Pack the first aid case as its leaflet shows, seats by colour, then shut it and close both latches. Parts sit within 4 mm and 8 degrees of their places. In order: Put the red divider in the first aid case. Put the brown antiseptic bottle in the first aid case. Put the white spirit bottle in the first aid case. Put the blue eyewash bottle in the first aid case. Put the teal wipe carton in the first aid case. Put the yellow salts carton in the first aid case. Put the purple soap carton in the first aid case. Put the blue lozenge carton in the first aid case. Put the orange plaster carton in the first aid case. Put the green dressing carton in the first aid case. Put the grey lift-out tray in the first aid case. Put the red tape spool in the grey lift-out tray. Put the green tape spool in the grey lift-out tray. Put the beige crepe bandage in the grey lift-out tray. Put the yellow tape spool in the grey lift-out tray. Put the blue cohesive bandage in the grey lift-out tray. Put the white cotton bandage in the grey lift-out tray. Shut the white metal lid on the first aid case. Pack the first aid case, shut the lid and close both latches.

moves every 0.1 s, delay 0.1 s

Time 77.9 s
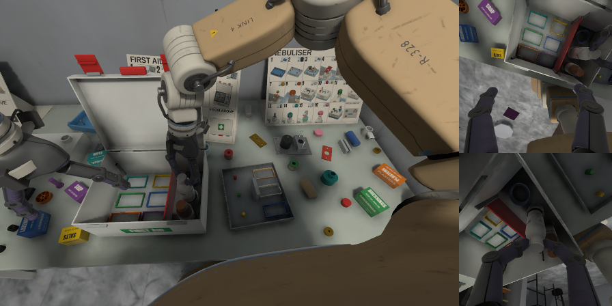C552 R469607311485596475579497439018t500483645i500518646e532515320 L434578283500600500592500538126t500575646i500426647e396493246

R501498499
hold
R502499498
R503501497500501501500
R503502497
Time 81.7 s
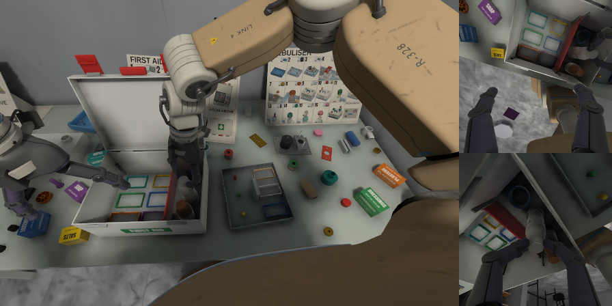C552 R470611311485596479579499439018t500483645i500518646e531516321 L434578283500600500592500538126t500575646i500426647e396493246

R501506500
R501505499
R501503499
R501501499
hold
hold
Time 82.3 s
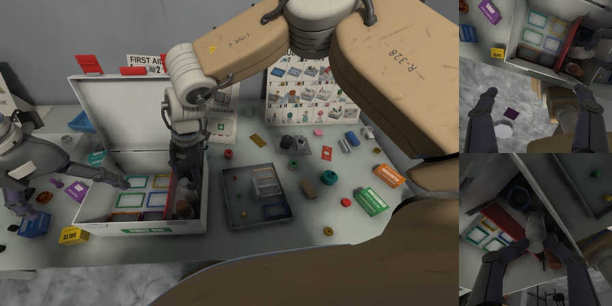C552 R470614311485596479579499439018t500483645i500518646e531518321 L434578283500600500592500538126t500575646i500426647e396493246

Rt500512495i500481492
Rt500499500i500499500
Rt500498500i500502500
Rt500496500i500504500
Rt500493500i500506500
Rt500492500i500507500
Rt500495501i500505501
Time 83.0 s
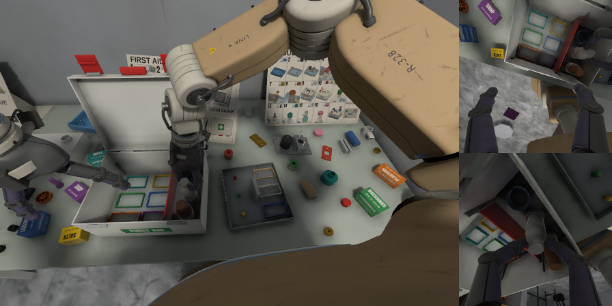C552 R470614311485596479579499439033t500475645i500524646e531518321 L434578283500600500592500538126t500575646i500426647e396493246

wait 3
Ri500499500
hold
hold
R501484499e502488497
R502469500
R507464504501505499500
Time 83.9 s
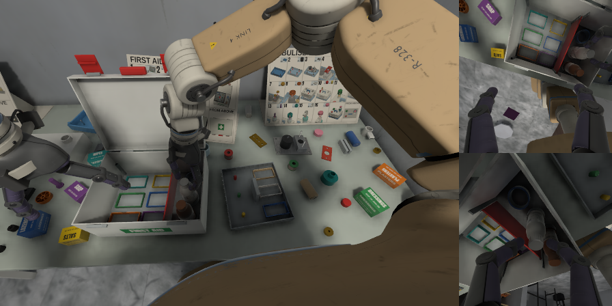C552 R470608311484596479579499439037t500473646i500527647e532514320 L434578283500600500592500538126t500575646i500426647e396493246

R512468508500510497500
R517476512500514495500
R519485514500516495500
R521493515500518495500
R522497516500518495500
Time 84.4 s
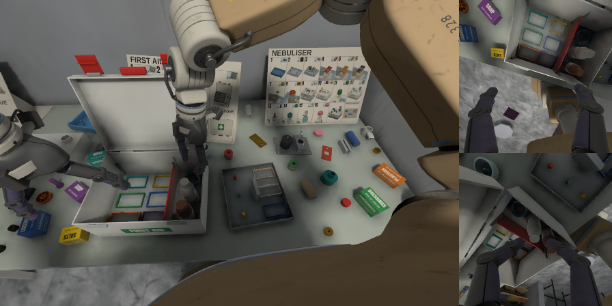C552 R478598318486598483560495421037t500473646i500526647e540507321 L434578283500600500592500538126t500575646i500426647e396493246

R523498517500518495500
R522499517501518495500
R522500517501518495500
R523499517501518496500
R523499516501518496500
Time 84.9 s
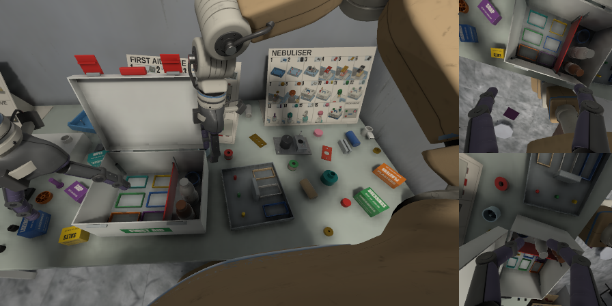C552 R490598328490599488530492405037t500473646i500526647e548507324 L434578283500600500592500538126t500575646i500426647e396493246

R522499516501518496500
R522500517501518496500e510499502
R521500516502518496500
R521499516502518497500
R522499516502518497500
